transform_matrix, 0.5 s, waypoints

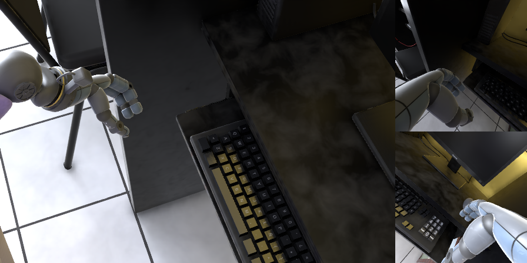R 508 -32 185, 0 0 -100, 100 0 0, 83, tips 17 -11 104, 26 92 107, 7 92 107. L 385 398 132, 43 -57 -70, -49 -80 35, 38, tips 17 -15 105, 26 -69 106, 7 -69 106. Camera 300 -83 918, 20 46 -86, 93 -36 3
right matrix: 0.000 1.000 -0.003 0.508 1.000 0.000 -0.002 -0.032 -0.002 -0.003 -1.000 0.185; gripper: 0.083; thumb: 0.017 -0.011 0.104; index: 0.026 0.092 0.107; middle: 0.007 0.092 0.107
left matrix: 0.759 -0.492 0.427 0.385 -0.194 -0.796 -0.574 0.398 0.622 0.353 -0.699 0.132; gripper: 0.038; thumb: 0.017 -0.015 0.105; index: 0.026 -0.069 0.106; middle: 0.007 -0.069 0.106

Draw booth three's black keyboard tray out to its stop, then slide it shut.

right matrix: -0.001 1.000 -0.002 0.508 1.000 0.001 -0.001 -0.032 -0.001 -0.002 -1.000 0.186
left matrix: 0.549 0.044 0.835 0.413 0.662 -0.633 -0.402 0.419 0.510 0.773 -0.376 0.060; gripper: 0.048; thumb: 0.017 -0.008 0.106; index: 0.026 -0.072 0.107; middle: 0.007 -0.072 0.107
